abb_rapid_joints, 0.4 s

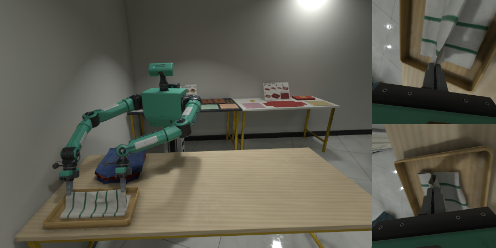R joints 84 29 -97 51 -91 54 99, 863 -289 99, 41 11 -91, -88 -22 -43, 3. L joints 84 3 -96 57 63 -73 -15, 790 -7 104, 42 11 -90, -87 -23 -43, 3. Torso joints 642. Base. Camera 1563 553 797, -91 -23 -35, -23 97 -3
T_ROB_R: MoveAbsJ [84.1,28.9,-97.4,50.6,-91.4,53.6,98.9], vmax, fine, tool0;
T_ROB_R: g_MoveTo 2.7;
T_ROB_L: MoveAbsJ [83.6,3.5,-96.3,57.1,63.0,-72.8,-15.4], vmax, fine, tool0;
T_ROB_L: g_MoveTo 2.5;
Set_torso [642.3];
Set_base [0.0,0.0,0.0];

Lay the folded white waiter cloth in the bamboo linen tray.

T_ROB_R: MoveAbsJ [82.6,30.2,-98.1,52.7,-91.6,53.9,99.9], vmax, fine, tool0;
T_ROB_R: g_MoveTo 4.4;
T_ROB_L: MoveAbsJ [81.3,3.7,-96.0,58.3,63.5,-73.0,-14.6], vmax, fine, tool0;
T_ROB_L: g_MoveTo 2.2;
